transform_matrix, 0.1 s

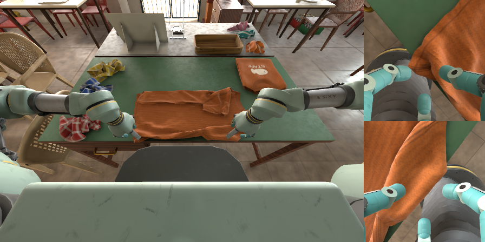R 345 -246 884, 11 4 -99, -99 -4 -11, 54, tips 0 -35 146, 30 17 146, -30 17 146. L 342 230 883, 12 0 -99, 99 -10 12, 40, tips 0 29 146, 24 -14 145, -24 -14 145. Base. Head 0 58. Camera 94 0 1388, 53 0 -85, 0 -100 0
right matrix: 0.049 -0.993 0.106 0.345 -0.998 -0.045 0.041 -0.246 -0.036 -0.108 -0.994 0.884; gripper: 0.054; thumb: 0.000 -0.035 0.146; index: 0.030 0.017 0.146; middle: -0.030 0.017 0.146
left matrix: 0.100 0.987 0.122 0.342 0.995 -0.101 -0.001 0.230 0.011 0.122 -0.992 0.883; gripper: 0.040; thumb: 0.000 0.029 0.146; index: 0.024 -0.014 0.145; middle: -0.024 -0.014 0.145
base: 0.000 0.000 0.000
head: -0.001 1.012

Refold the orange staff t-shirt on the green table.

right matrix: 0.042 -0.989 0.140 0.340 -0.998 -0.035 0.049 -0.248 -0.044 -0.142 -0.989 0.866; gripper: 0.048; thumb: 0.000 -0.034 0.146; index: 0.029 0.017 0.146; middle: -0.029 0.017 0.146
left matrix: 0.004 0.993 0.121 0.332 1.000 -0.005 0.002 0.224 0.002 0.121 -0.993 0.866; thumb: 0.000 0.030 0.147; index: 0.026 -0.015 0.146; middle: -0.026 -0.015 0.147
head: -0.003 1.010
